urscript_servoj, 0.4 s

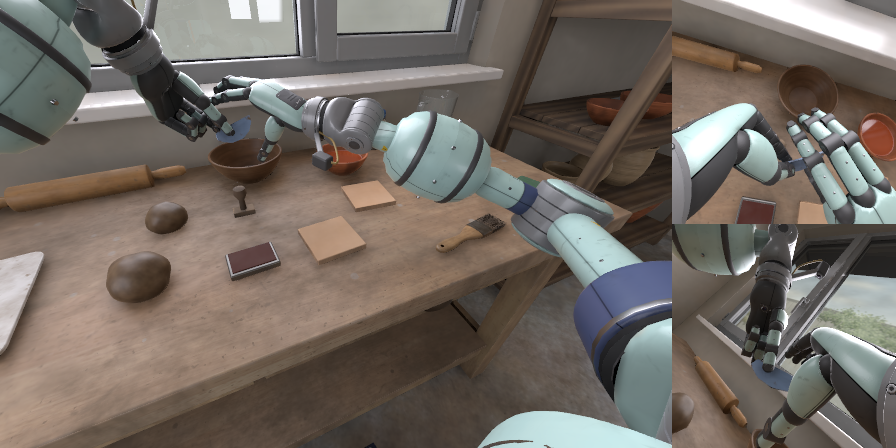R joints 70 47 -58 107 -127 20 -160, 644 -75 190, 62 53 -58, 35 47 81, 96, tips 15 -13 123, 21 106 124, 4 106 125, -12 107 122. L joints 91 9 -53 70 71 -97 101, 626 -48 196, -17 -70 -70, -74 -38 55, 0, tips 15 -38 124, 17 -52 126, 6 -44 67, -10 -42 59. Torso joints 245. Camera 126 -34 363, 72 -32 -62, -40 -92 1
servoj([1.2230, 0.8217, -1.0166, 1.8627, -2.2196, 0.3467, -2.7871]) # right
rq_move(0) # right
set_thumb([0.015, -0.013, 0.123]) # right
set_index([0.021, 0.106, 0.124]) # right
set_middle([0.004, 0.106, 0.125]) # right
set_ring([-0.012, 0.107, 0.122]) # right
servoj([1.5805, 0.1621, -0.9242, 1.2193, 1.2346, -1.7013, 1.7548]) # left
rq_move(255) # left
set_thumb([0.015, -0.038, 0.124]) # left
set_index([0.017, -0.052, 0.126]) # left
set_middle([0.006, -0.044, 0.067]) # left
set_ring([-0.010, -0.042, 0.059]) # left
set_torso([0.245])

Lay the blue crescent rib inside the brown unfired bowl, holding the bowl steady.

servoj([1.2903, 0.8619, -1.0976, 1.8625, -2.1990, 0.2980, -2.7561]) # right
rq_move(62) # right
set_thumb([0.015, 0.005, 0.124]) # right
set_index([0.021, 0.088, 0.126]) # right
set_middle([0.004, 0.094, 0.125]) # right
set_ring([-0.012, 0.094, 0.122]) # right
servoj([1.5796, 0.1643, -0.9272, 1.2260, 1.2303, -1.6972, 1.7464]) # left
set_thumb([0.016, -0.045, 0.123]) # left
set_index([0.017, -0.045, 0.123]) # left
set_ring([-0.010, -0.041, 0.059]) # left
